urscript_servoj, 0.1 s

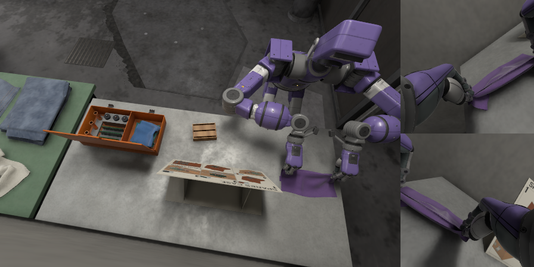R joints 123 40 -81 119 -139 85 -104, 583 -79 56, 25 1 -97, 97 2 25, 0, tips 15 38 124, 24 47 125, 6 49 125, -10 43 56. L joints 126 47 -85 122 42 -83 78, 577 120 55, 25 1 -97, -97 -2 -25, 0, tips 15 -40 125, 24 -50 125, 6 -47 125, -10 -43 56. Torso joints 274. Base. Camera 933 -424 955, -46 -7 -89, -17 98 1
servoj([2.1400, 0.7013, -1.4126, 2.0775, -2.4208, 1.4793, -1.8070]) # right
rq_move(255) # right
set_thumb([0.015, 0.038, 0.124]) # right
set_index([0.024, 0.047, 0.125]) # right
set_middle([0.006, 0.049, 0.125]) # right
set_ring([-0.010, 0.043, 0.056]) # right
servoj([2.1918, 0.8203, -1.4755, 2.1332, 0.7411, -1.4425, 1.3623]) # left
rq_move(255) # left
set_thumb([0.015, -0.040, 0.125]) # left
set_index([0.024, -0.050, 0.125]) # left
set_middle([0.006, -0.047, 0.125]) # left
set_ring([-0.010, -0.043, 0.056]) # left
set_torso([0.274])
set_base([0.000, 0.000, 0.0000])

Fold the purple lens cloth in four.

servoj([2.1108, 0.7261, -1.4322, 2.1607, -2.4834, 1.5033, -1.7528]) # right
set_thumb([0.019, 0.072, 0.107]) # right
set_index([0.017, 0.031, 0.116]) # right
set_middle([0.004, 0.033, 0.115]) # right
set_ring([-0.010, 0.043, 0.055]) # right
servoj([2.1596, 0.8459, -1.4892, 2.2139, 0.6747, -1.4639, 1.4124]) # left
set_thumb([0.020, -0.076, 0.106]) # left
set_index([0.019, -0.033, 0.117]) # left
set_middle([0.003, -0.031, 0.115]) # left
set_ring([-0.010, -0.042, 0.056]) # left
set_base([0.000, 0.000, 0.0001])
